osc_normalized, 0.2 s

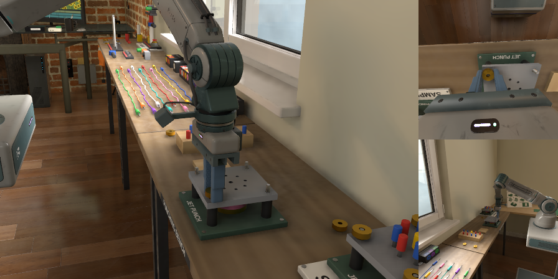R 514 -244 80, 0 0 -100, -8 100 0, 25. Base. Camera 327 -883 428, 25 90 -35, 96 -26 2

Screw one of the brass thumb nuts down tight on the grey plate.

[-0.004, 0.004, -0.001, -0.002, -0.003, -0.644, 1.00, 0.000, 0.000, 0.000]
